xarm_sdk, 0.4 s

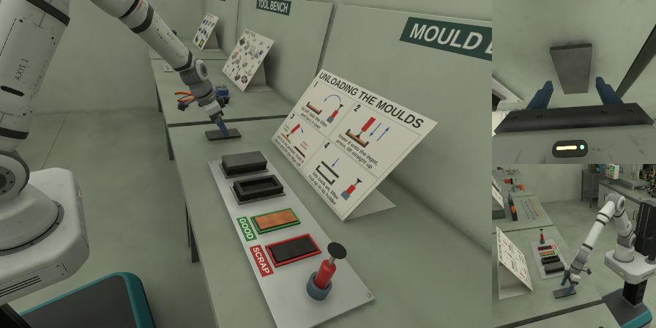R 655 137 37, 43 -10 -90, 21 98 0, 78. Base. Camera 256 -567 452, 49 65 -58, 83 -54 9
arm.set_servo_cartesian([654.6, 136.8, 37.3, -179.7, 26.4, 168.0])
arm.set_gripper_position(605)
base.move(0.0, 0.0, 0.0)

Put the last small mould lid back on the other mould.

arm.set_servo_cartesian([655.4, 136.6, 33.4, -179.9, 26.4, 168.0])
